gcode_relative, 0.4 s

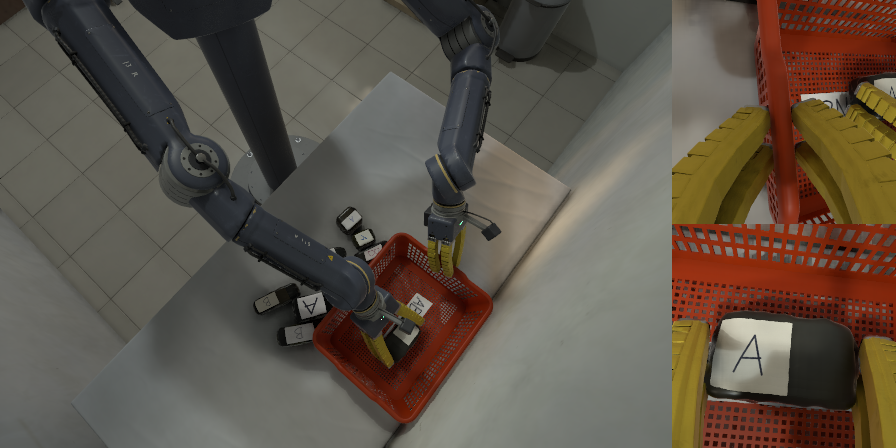R 821 131 31, 57 32 -76, 49 -87 0, 91. L 713 280 88, 61 -14 -78, 43 -77 48, 11. Camera 808 12 956, -31 8 -95, 35 93 -4

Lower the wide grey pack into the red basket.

T1 G91 G1 X0.3 Y-0.1 Z-0.3 A0.0 B-0.1 C0.0 S106.4
T2 G91 G1 X0.0 Y0.0 Z0.0 A0.0 B0.0 C0.0 S0.3
